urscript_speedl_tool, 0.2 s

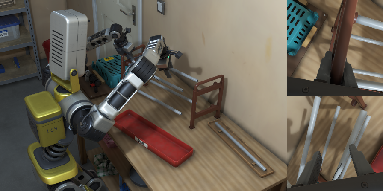R 129 890 1518, 32 89 31, -15 37 -91, 52. L -70 943 1745, 33 90 29, 73 -5 -68, 14. Base. Camera 1200, 0 56 83, 100 0 0

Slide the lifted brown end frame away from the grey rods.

speedl(in_tool([-0.202, -0.022, -0.032, 0.12, -0.05, 1.10]), a=5) # right
rq_move(134) # right
speedl(in_tool([0.001, -0.001, 0.000, 0.00, 0.00, 0.00]), a=5) # left
rq_move(255) # left
set_base([0.000, 0.000, 0.00])
